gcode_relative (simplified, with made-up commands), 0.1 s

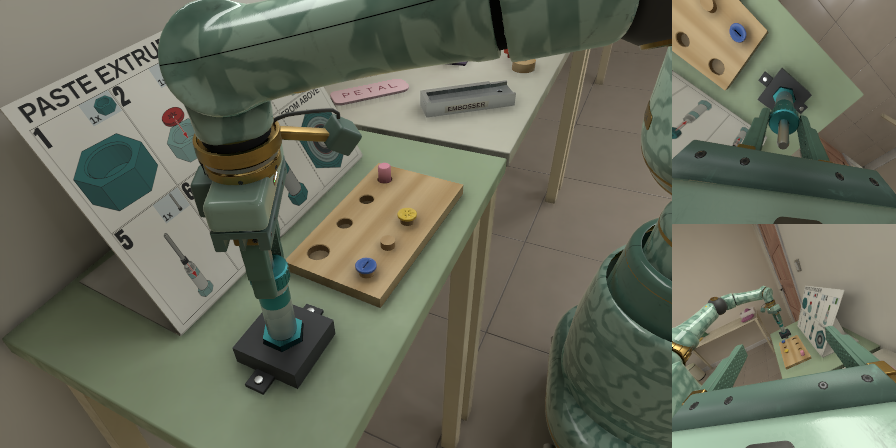R 400 -96 328, 36 93 -7, 92 -37 -16, 110. L 539 540 123, 1 -1 -100, -30 95 -1, 39. Base. Camera 316 859 478, 32 -71 -63, -94 -34 -9

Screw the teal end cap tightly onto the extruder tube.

T2 G91 G1 X0.6 Y0.4 Z0.2 A0.1 B0.1 C-6.8 S34.0
